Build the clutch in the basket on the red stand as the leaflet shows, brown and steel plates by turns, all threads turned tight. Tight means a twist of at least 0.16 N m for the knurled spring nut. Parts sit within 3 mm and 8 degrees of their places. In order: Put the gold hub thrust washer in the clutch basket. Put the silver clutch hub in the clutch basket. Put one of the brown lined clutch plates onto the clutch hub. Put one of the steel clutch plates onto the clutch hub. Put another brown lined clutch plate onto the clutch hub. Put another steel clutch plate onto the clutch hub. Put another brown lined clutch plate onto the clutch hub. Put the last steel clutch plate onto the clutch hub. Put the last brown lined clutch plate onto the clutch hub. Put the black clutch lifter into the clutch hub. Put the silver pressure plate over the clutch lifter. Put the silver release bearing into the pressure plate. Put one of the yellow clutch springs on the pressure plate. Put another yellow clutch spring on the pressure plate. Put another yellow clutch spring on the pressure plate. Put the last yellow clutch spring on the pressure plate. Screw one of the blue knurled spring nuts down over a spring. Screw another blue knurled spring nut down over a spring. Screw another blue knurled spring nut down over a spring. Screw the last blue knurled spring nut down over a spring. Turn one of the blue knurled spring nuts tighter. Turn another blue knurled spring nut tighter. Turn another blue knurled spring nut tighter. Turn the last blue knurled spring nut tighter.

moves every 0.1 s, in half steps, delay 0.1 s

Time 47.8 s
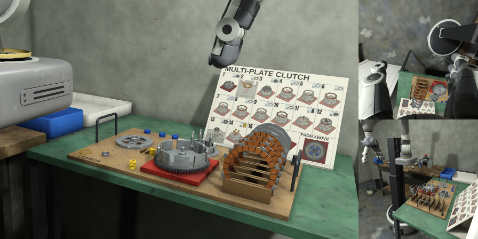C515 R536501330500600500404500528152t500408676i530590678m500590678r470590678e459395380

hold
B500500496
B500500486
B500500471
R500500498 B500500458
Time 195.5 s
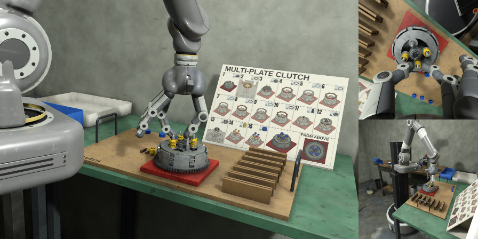C515 R507560460500600500400500492019t500477676i530605671m500519678r470605671e464422405

R482448515500542500500i500513492r500514491
R473462520500564500500i500515489m500503500r500516489
R466484526500580500500i500511492r500511492
R464496530500586500500i500507494r500507495
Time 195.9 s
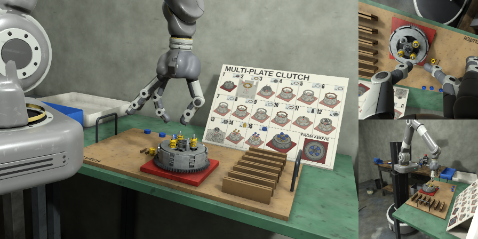C515 R502551463500600500405500530027t500474676i530619662m500524678r470619661e458419402

R464500530500588500500
R464506528500588500500r500502498
R464522528500586500500i500503497
R466538528500582500500
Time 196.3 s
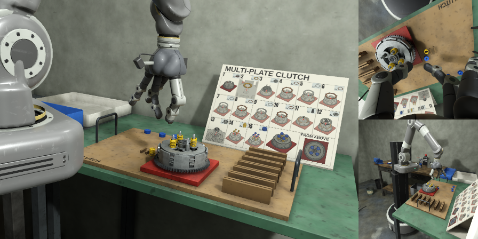C515 R494552470500600500444500583027t500474676i530621660m500524678r470624658e454419405

R471556523500570500500
R478572516502554500500
R489566508502532500500
R496546503e505516532
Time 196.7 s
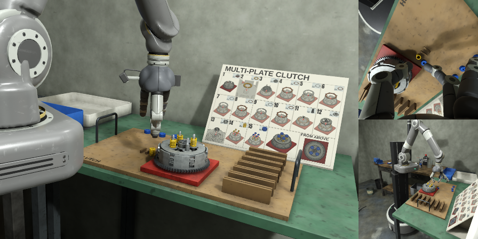C515 R488566474500600499489501599027t500474676i530622659m500524678r470624657e454423415

R498522498
R500506498
R500500500500500500500
hold
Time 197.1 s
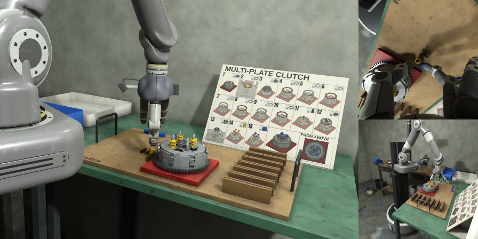C515 R488570474500600500491500600027t500474676i530622659m500524678r470624657e455426420

R500500500
hold
hold
R500510498
R500522498502502502500
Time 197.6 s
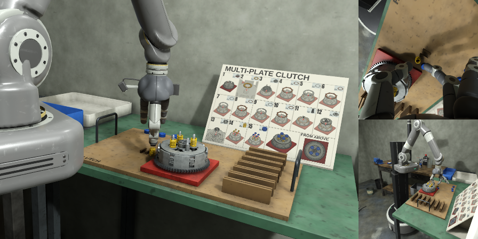C515 R488570474500600500491500600027t500474676i530622659m500524678r470624657e455426420

R502530500
R502534498
R500530498
R500520500
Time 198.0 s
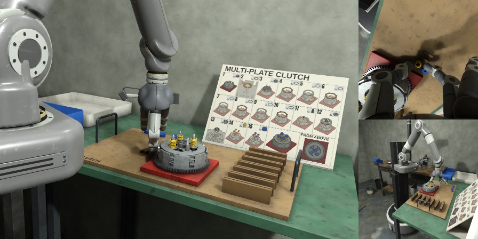C515 R488577474499600500492500600027t500474676i530622659m500524678r470624657e457428423

R500508500
hold
hold
R500506498t500506500i500503497m500497501
hold
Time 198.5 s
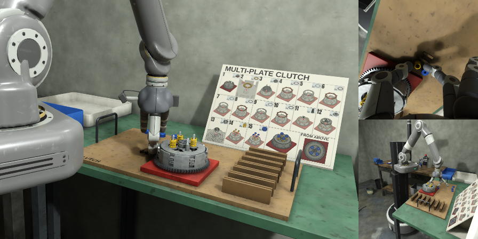C515 R488578475499600501492499600026t500474676i530622659m500523677r470624657e458429424

hold
Rt500506500i500503497m500497501
Rt500506500m500496501
Rt500506500
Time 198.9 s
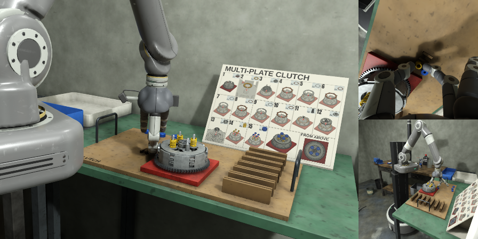C515 R488578475499600502492498600018t500481676i530621660m500521678r470624657e458429424

Rt500506500
Rt500502499i500503497m500496499r500499501
Rt500503498i500499501m500494498r500495505
Ri500497503r500493506
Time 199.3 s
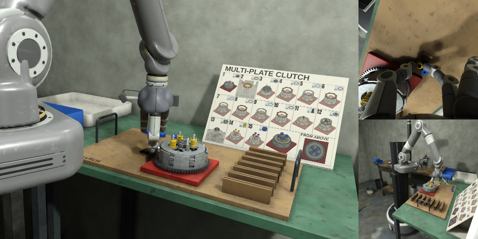C515 R488578475499600502492498600015t500484677i530621661m500521678r470624657e458429424

R499500496t500505498i500496503m500492498r500493506
R499486496t500504499i500496503r500493506
R503460495498502498500i500496503r500492506
R507426493500508500500i500495504r500494504
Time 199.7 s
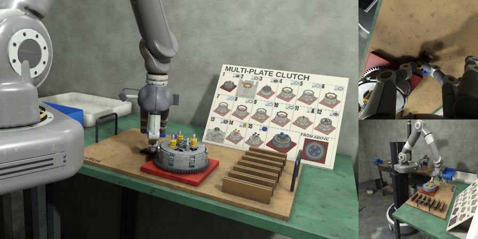C515 R488574474500600501493499600013t500484676i530616665m500520678r470615665e457427421

R519406479500522500500r500498502
R536398458498542500500t500505498i500497502r500498501
R553408439498564500500i500501499r500497502
R567428425498582500500r500498501
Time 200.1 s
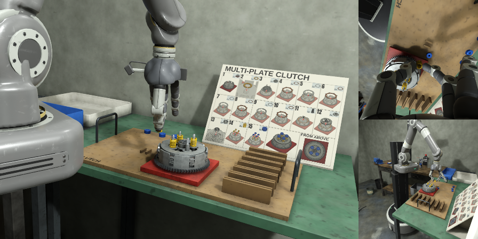C515 R496553466500600501523499597013t500484676i530610669m500520678r470610668e451419406

R572458418498586500500r500497501
R569486422498582500500
R555508437498566500500r500496502
R536520458498544500500
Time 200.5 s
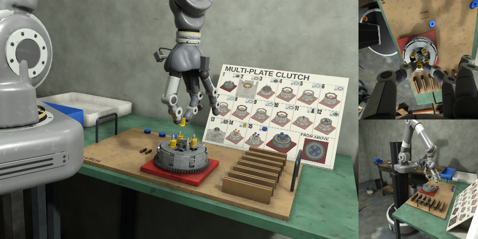C515 R509548451500600500570500571013t500484676i530610669m500521678r470607670e451417399

R519520479500524500500
R507510493
hold
hold
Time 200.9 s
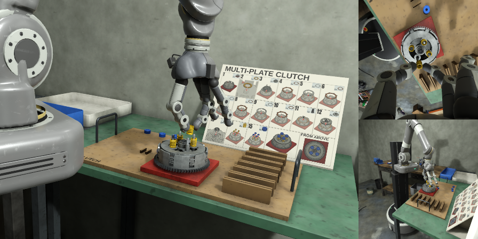C515 R512551447500600500581500559013t500484676i530610669m500521678r470605671e453418401

hold
hold
R497508496
R495518493
R495534495
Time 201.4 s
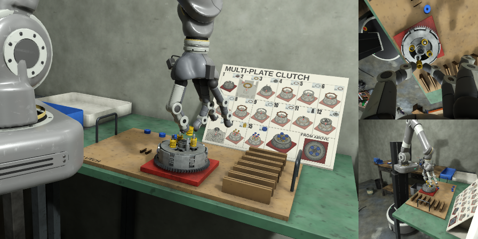C515 R512552446500600500580500560013t500484676i530610669m500521678r470605671e453418401

R498546498
R500542500
R502528500
R500512498
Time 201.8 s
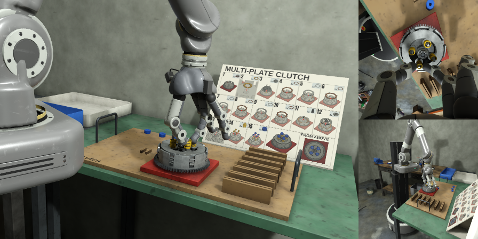C515 R512562446500600500580500560013t500484676i530610669m500521678r470605671e457420406

hold
hold
Rt500502499i500502499m500496499
R500498500t500500499i500501500m500499500
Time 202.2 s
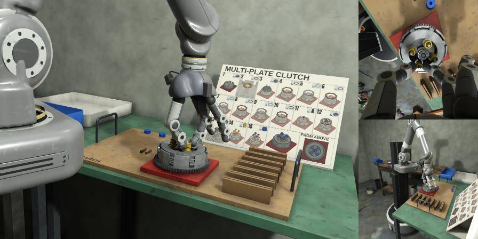C515 R511562446500600500580500560013t500484676i530610669m500521678r470605671e457420406

Rt500498500m500502500
R500496500t500497500m500503500
R500488500t500496500m500504500
R499474504500498500500
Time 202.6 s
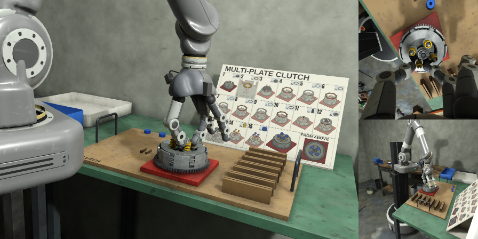C515 R511561446500600500580500560019t500481676i530609669m500523678r470605671e456420405

R493458517500490500500t500494500i500507495m500501500r500509495
R483450535498478500500i500511492m500498500r500513491
R471464559498460500500r500514490
R462488579500446500500i500509492r500511491
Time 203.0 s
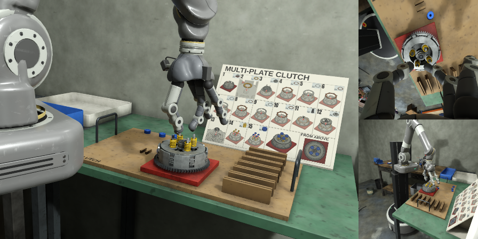C515 R509552451500600500572500569024t500476676i530616665m500524678r470614665e453418402

R456520592500438500500i500508493r500508494e500518549
R454546594500436500500i500505496
R456564590500440500500i500505496r500502498
R464570577500448500500i500505496
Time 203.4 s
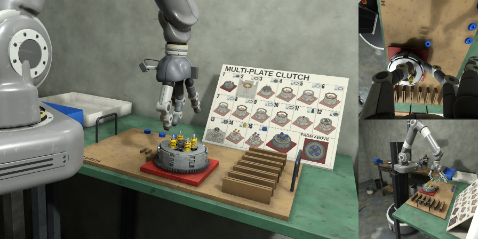C515 R498560473500600499528501596024t500475676i530622660m500523678r470624657e454424416

R474558553502464500500i500503497r500500499
R485538531502478500500
R494516513r500503497
R499504504502498502500r500503497
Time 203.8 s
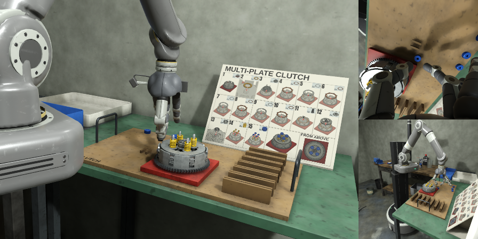C515 R494569482501600499509501600024t500475676i530624657m500523678r470619662e457429424

Rr500503497
Rr500503497
Rr500503497
Rr500503497
hold
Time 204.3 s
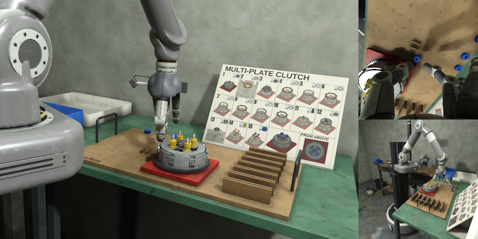C515 R494569482500600500509500600024t500475676i530625657m500523678r470616665e457429424

Rr500505496
Rr500506495
hold
R500502498t500505500m500496500r500507494
R500510498m500495500
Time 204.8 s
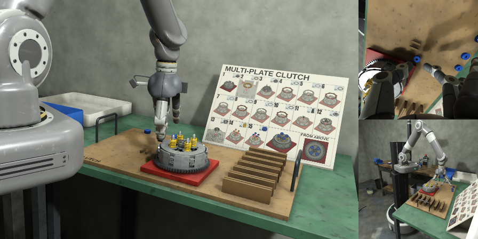C515 R494569482500600500509500600024t500475676i530625657m500523678r470618663e457429424

R502520498500500498500t500505500m500495500
R502530500t500503499i500498502m500495499r500501499
R500534500t500501500i500500501m500499500r500501499
R500528500m500499500
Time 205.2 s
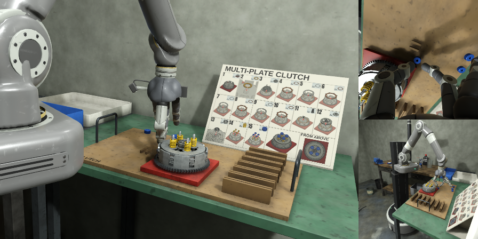C515 R494573481500600499509500600014t500480676i530625657m500518678r470624658e458431426

R500518500
R500508500502500500500
Ri500501499
R500500500
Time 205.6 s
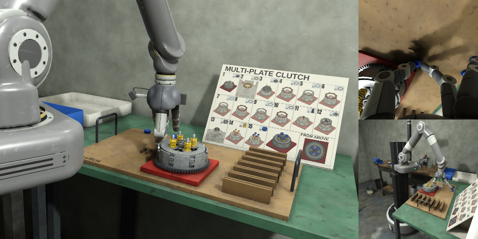C515 R494578481500600500509500600013t500480676i530623658m500517678r470625657e459433428

Ri500502498
Rt500504500m500496500
Rt500505500i500502498m500495500
Rt500505500m500495500
Rt500505500m500495500
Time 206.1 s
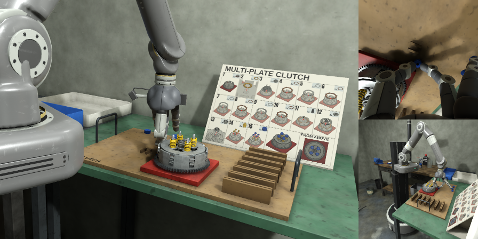C515 R494578481501600500509500600007t500483676i530623659m500513678r470625657e460432428

Rt500505500m500495500
Rt500506500m500494500
Rt500501499m500498499
Rt500504498i500501499m500493497r500498501
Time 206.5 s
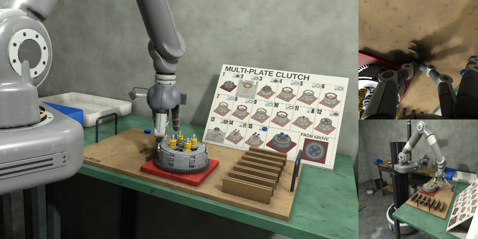C515 R494577481501600500509500600000t500488676i530622659m500510679r470625657e459432428

Rt500507496i500497502m500488494r500495505
Rt500509496i500493505m500484493r500493506
Ri500492506r500492506
Ri500494504r500492506
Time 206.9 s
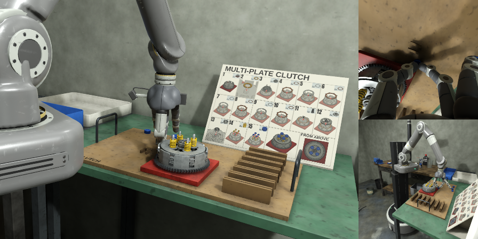C515 R494577481501600500509500600000t500488676i530614666m500510678r470619661e459432428

Ri500498502r500492506
R500500500r500492505
R500498500i500502499r500492505
R500488500r500492505
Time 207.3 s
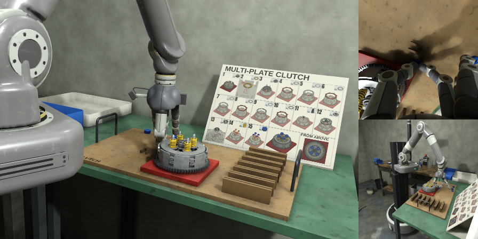C515 R494577481501600500509500600000t500488676i530608670m500510678r470609669e459432428

R500472498r500492505
R502448498500496500500r500492505
R505426495500490500500
R512410486500472500500
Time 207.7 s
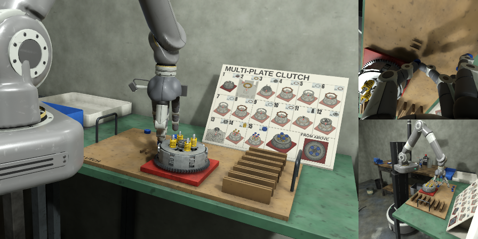C515 R494569481501600500506500600000t500488676i530607671m500510679r470600674e458429424

R521404476498452500500
R529420465498434500500
R534442460498422502500
R538464458498416502500
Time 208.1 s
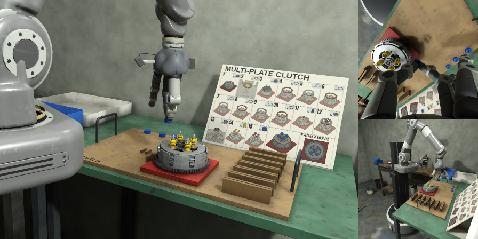C515 R499550475501600501466500594000t500488676i530607671m500510679r470598675e456422410

R538482458498414500500
R536494456498414500500
R536498456500414500500
R538500456500414500500
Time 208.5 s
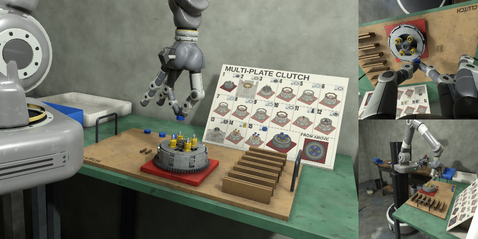C515 R507547465500600500416500554000t500488676i530607671m500510679r470598675e458420403

R536504458500420500500
R531510465498430500500
R520518475498450498500e510502500
R512520484500470498500e507502505
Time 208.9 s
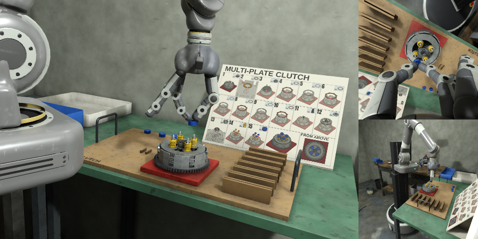C515 R514548457500600500400500500000t500488676i530607671m500510679r470598675e462419398

R505512493500486500500e505502503
R502504498500496500500
hold
hold
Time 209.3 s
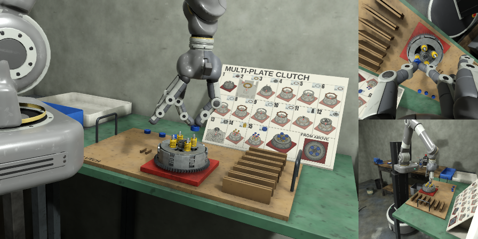C515 R515550456500600500400500490000t500488676i530607671m500510679r470598675e463420399

hold
R500500500500498500500
R500500500500490500500
R500500500500482500500
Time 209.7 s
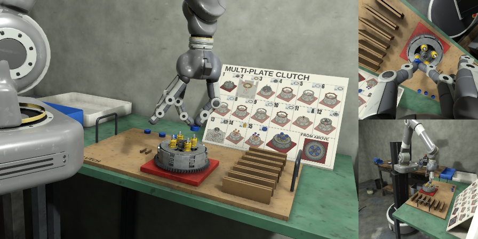C515 R515550456500600500401500489000t500488676i530607671m500510679r470598675e463420399

R500502500500474500500
R500506500500470500500
R500514500500478500500
R500520500
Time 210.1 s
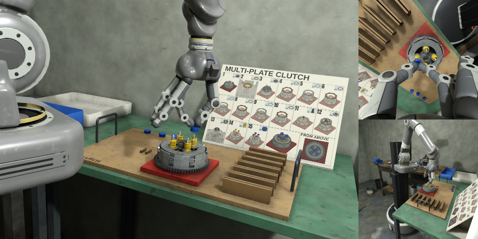C515 R515551456500600500405500470000t500488676i530607671m500510679r470598675e464420399

R500518500
R500514500
hold
hold
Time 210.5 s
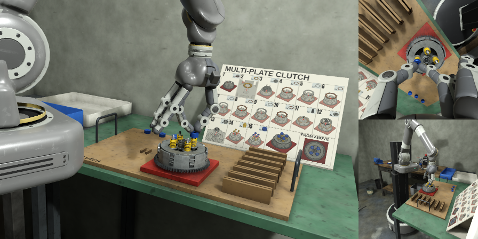C515 R515555456500600500405500468000t500488676i530607671m500510678r470598675e466421400

R500502500
R500502500500506500500
R500502500500542500500
R500502502500582500500
R501502504500600500500
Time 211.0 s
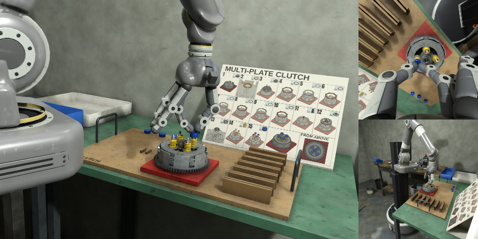C515 R515555456500600500402500481000t500488676i530607671m500510678r470598675e465421401

R500502502500604500500
R500502502500604500500
R500502502500604500500
R500502502500604500500
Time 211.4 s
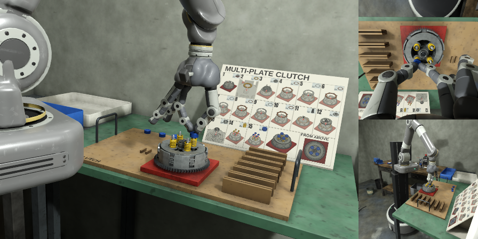C515 R516555456500600500416500555000t500487676i530607671m500510678r470598675e463421403

R502502502500606500500
R502502502500606500500e485502521
R502502502500608500500
R502502502500608500500
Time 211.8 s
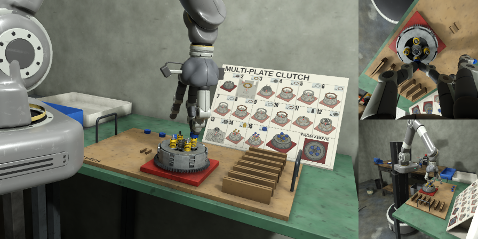C515 R516555457500600500481500598000t500487676i530607671m500509678r470598675e461421407

R502502500502608500500
R502502500502608500500
R500502500502608500500
R500502500500608500500
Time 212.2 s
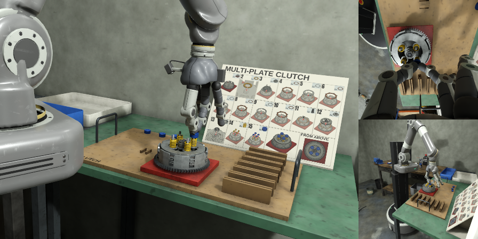C515 R517555456500600500559500581000t500487676i530607671m500509678r470598675e458422410

R500502500500606500500
R500502500500608500500e477506522
R500502498502610500500
R500502498502612498500
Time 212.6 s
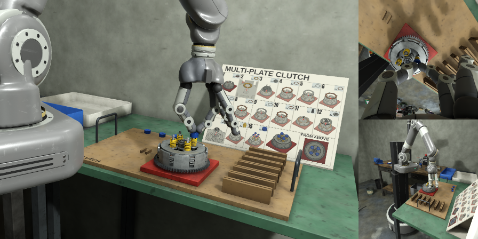C515 R517555456500600499599500512000t500487676i530607671m500509678r470598675e454423414

R500500498500612500500
R500500500500612500500
R500500500500612498500
R498500500500612498500e467512534
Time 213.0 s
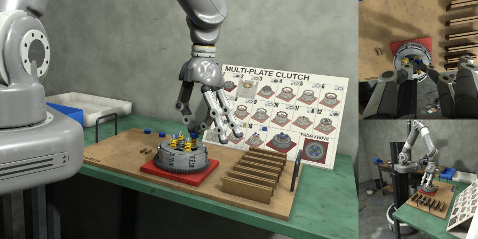C515 R517555455500600500574500433000t500487676i530607671m500509678r470598675e449424419

R498500500502612500500
R498500500502612500500
R498500502500614500500
R498500502500612498500
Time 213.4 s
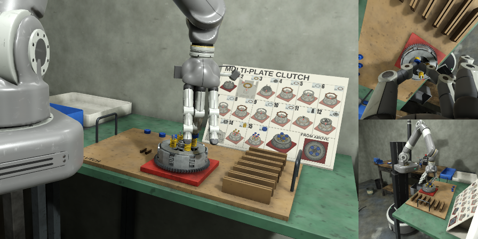C515 R516556455500600500486500401000t500487676i530607671m500509678r470598675e440429428

R499500504500612498500
R499500504500606500500
R501500504502568500500
R502500502502524500500
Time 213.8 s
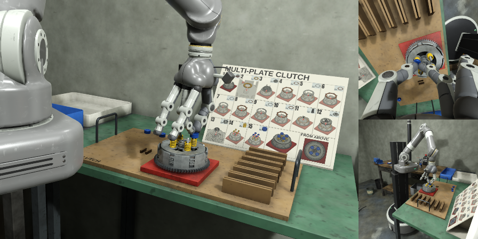C515 R515556455500600500419500441000t500488676i530607671m500510679r470598675e433435437

R502498500500504500500
hold
hold
Rm500485493
